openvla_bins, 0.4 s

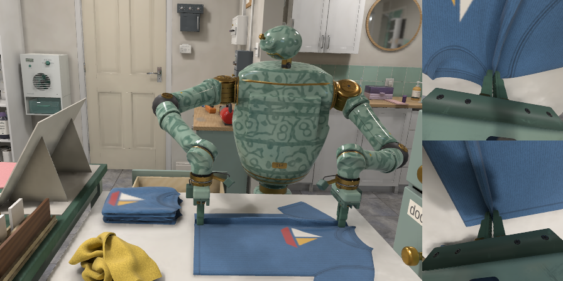R -34 243 1114, -4 97 25, 5 25 -97, 5. L 403 255 1133, -4 96 27, -4 -27 96, 4. Base. Camera 1346, 3 -96 -26

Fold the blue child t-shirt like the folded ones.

128 127 128 128 128 128 1 128 128 128 128 128 128 0 128 128 128
